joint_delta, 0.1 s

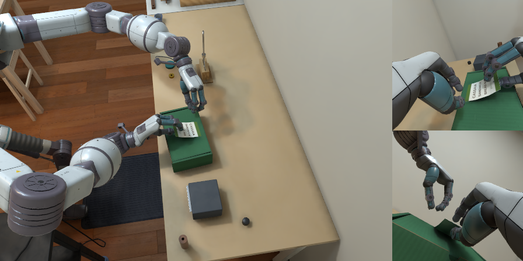R joints -46 136 39 121 -32 -82 132, 784 -166 131, 86 8 -50, 49 6 87, 14, tips 21 40 153, 29 74 154, 6 74 154. L joints 107 28 -75 77 108 -43 -23, 864 -89 152, -4 -42 -91, -48 80 -35, 13, tips 22 -42 153, 30 -74 155, 5 -74 155. Torso joints 379. Base. Camera 793 -811 1079, 6 55 -84, 99 -15 -3

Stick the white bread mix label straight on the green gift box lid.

R492500498502493492500502t500498500i500500500m500500500 L500501500501500500501499t500500500i500500500m500500500
